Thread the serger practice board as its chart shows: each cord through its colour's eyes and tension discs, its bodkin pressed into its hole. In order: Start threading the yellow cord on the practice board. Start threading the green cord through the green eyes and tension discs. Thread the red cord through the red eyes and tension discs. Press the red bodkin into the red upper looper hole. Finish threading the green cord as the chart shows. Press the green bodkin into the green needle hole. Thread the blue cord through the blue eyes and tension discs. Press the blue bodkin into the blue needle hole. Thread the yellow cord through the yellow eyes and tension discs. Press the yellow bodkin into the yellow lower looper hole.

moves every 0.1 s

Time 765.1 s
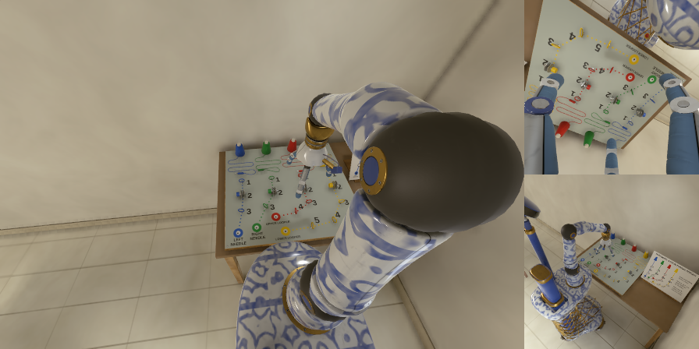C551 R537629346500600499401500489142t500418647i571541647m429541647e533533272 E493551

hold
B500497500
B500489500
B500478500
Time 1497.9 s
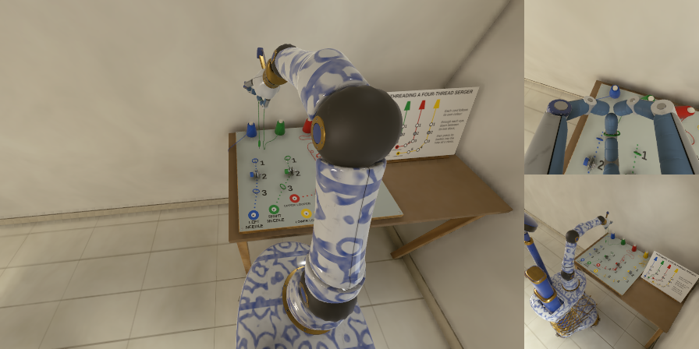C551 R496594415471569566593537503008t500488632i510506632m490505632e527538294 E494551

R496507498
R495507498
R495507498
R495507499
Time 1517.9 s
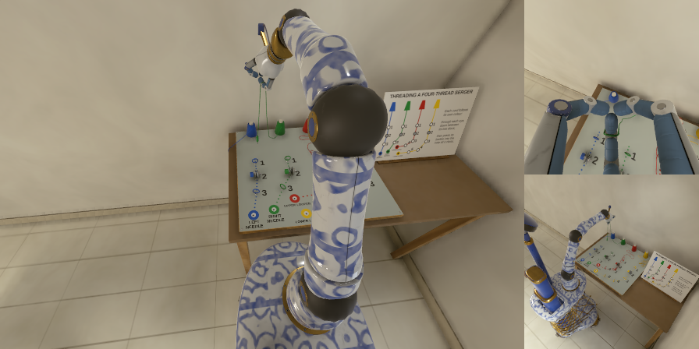C551 R498580420465571561593535513008t500488632i510506632m490505632e527541300 E494551

R512498496499491499500
R512499497499491500500
R511499496499491500500
R511499496499491500500
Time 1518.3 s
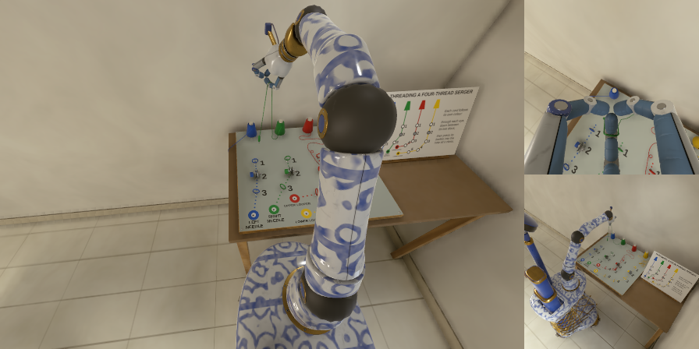C551 R503580418458572555591534525008t500488632i510506632m490505632e531542302 E494551

R511499496499491500500
R512500496500491500500
R512500496500491501500
R512499496500491501500
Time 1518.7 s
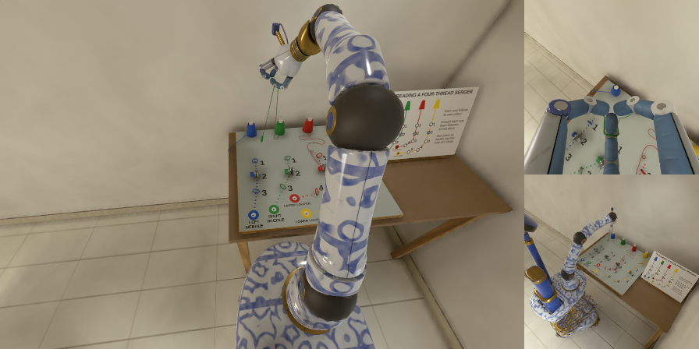C551 R508579416450572549586535536008t500488632i510506632m490505632e535543304 E494551

R512499496500491500500
R512499496500491501500
R511500496500491501500
R511500496501491501500
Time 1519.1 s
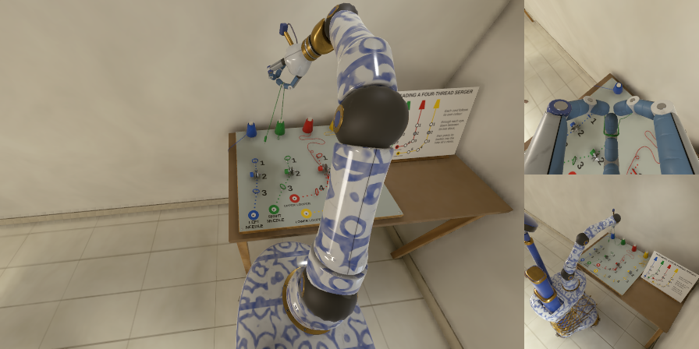C551 R513579414444571542580535548008t500488632i510506632m490505632e539545307 E494551

R511500496501492501500
R511499496501493502500
R509499497501493501500
R505499498
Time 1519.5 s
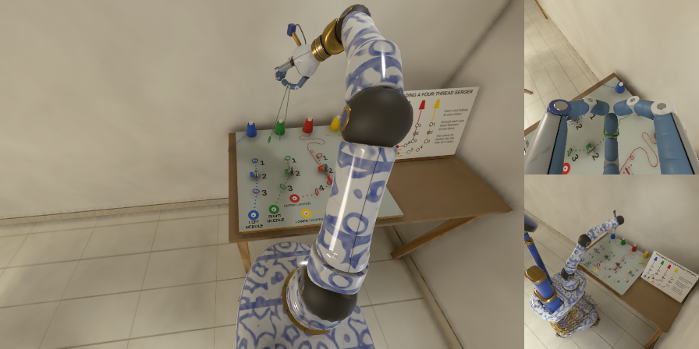C551 R517579412438570537574536557008t500488632i510506632m490505632e542547309 E494551

hold
hold
hold
hold
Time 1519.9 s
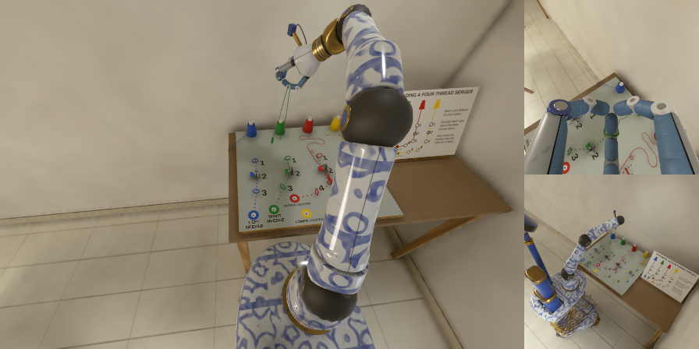C551 R517579412438570537574536557008t500488632i510506632m490505632e543547310 E494551

hold
hold
hold
hold
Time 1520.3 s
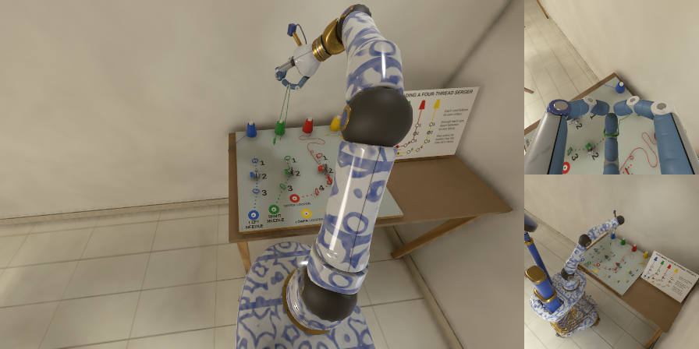C551 R517579412438570537574536557008t500488632i510506632m490505632e543547310 E494551

hold
hold
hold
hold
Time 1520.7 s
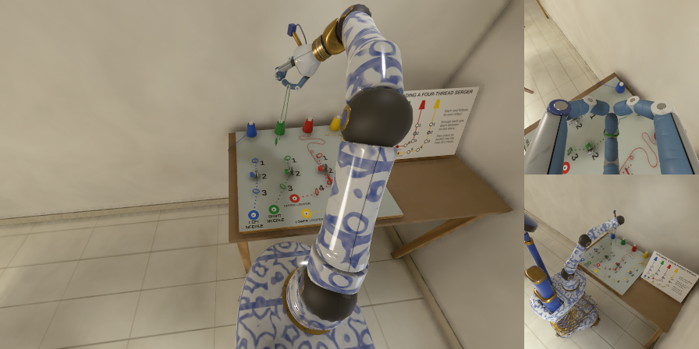C551 R517579412438570537574536557008t500488632i510506632m490505632e543547310 E494551

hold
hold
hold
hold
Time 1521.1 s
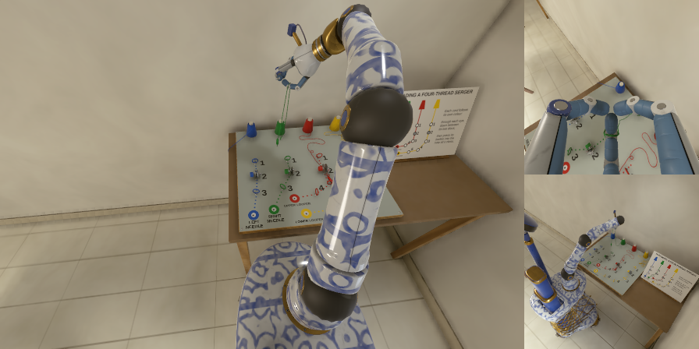C551 R517579412438570537574536557008t500488632i510506632m490505632e543547310 E494551

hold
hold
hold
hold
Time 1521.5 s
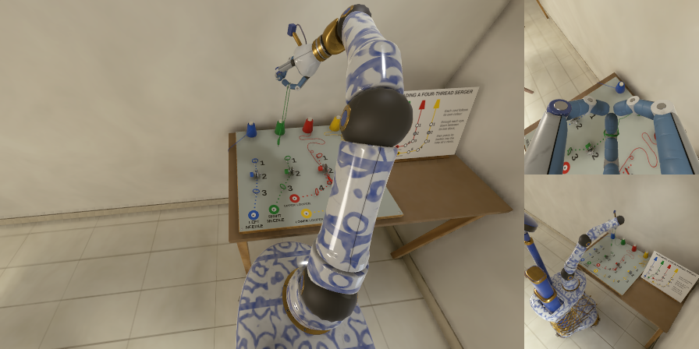C551 R517579412438570537574536557008t500488632i510506632m490505632e543547310 E494551

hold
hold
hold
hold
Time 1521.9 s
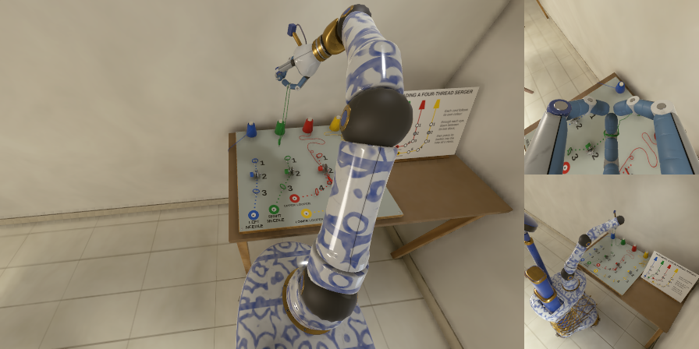C551 R517579412438570537574536557008t500488632i510506632m490505632e543547310 E494551

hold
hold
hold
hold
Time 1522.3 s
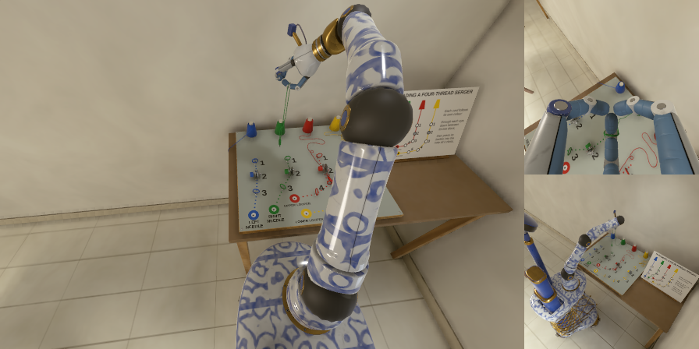C551 R517579412438570537574536557008t500488632i510506632m490505632e543547310 E494551

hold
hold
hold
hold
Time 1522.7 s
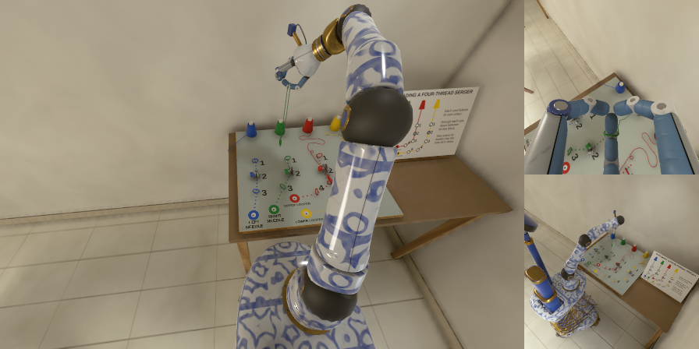C551 R517579412438570537574536557008t500488632i510506632m490505632e543547310 E494551

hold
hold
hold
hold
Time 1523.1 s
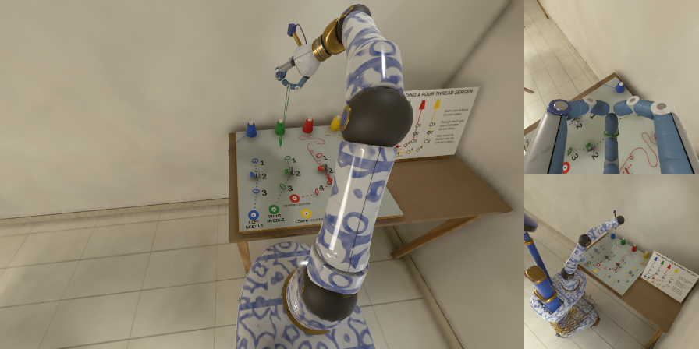C551 R517579412438570537574536557008t500488632i510506632m490505632e543547310 E494551

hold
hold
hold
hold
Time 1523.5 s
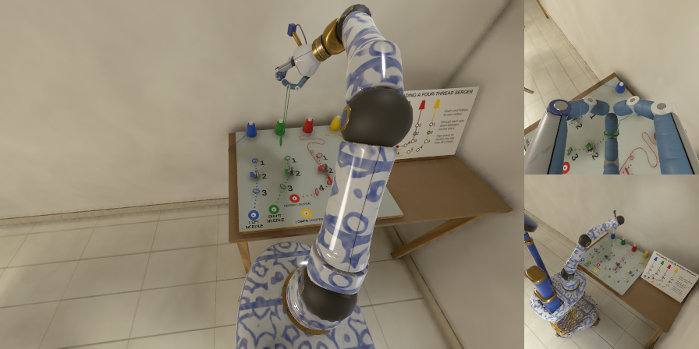C551 R517579412438570537574536557008t500488632i510506632m490505632e543547310 E494551

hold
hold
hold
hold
